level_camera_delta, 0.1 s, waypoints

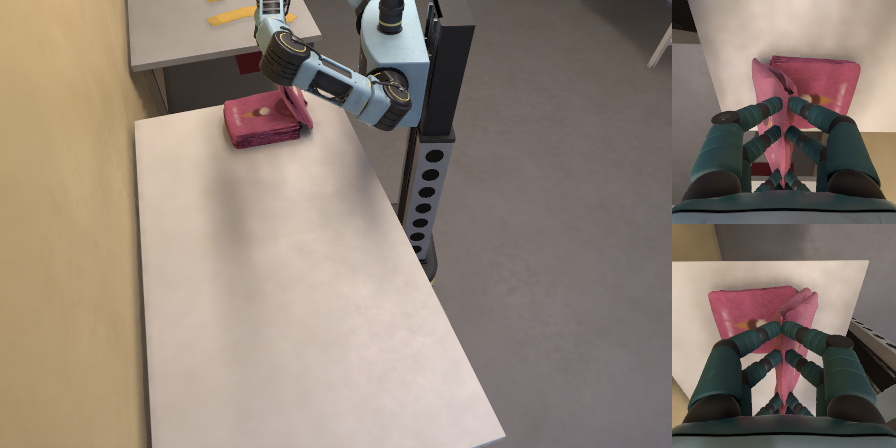R -205 815 1357, 0 100 0, 96 0 29, 0, tips 18 -10 128, 19 5 127, -19 7 129, -19 -9 129. L -170 815 1239, 0 100 0, -96 0 -29, 2, tips 19 10 128, 19 -8 128, -19 -9 129, -19 9 128. Base. Camera 1057, 0 78 62, 100 0 0

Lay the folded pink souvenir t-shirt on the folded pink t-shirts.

R482509495500498500500t500519489i500474482m500471480r500531479 L482509495500497500498t500480490i500529481m500530480r500471481 B500499500
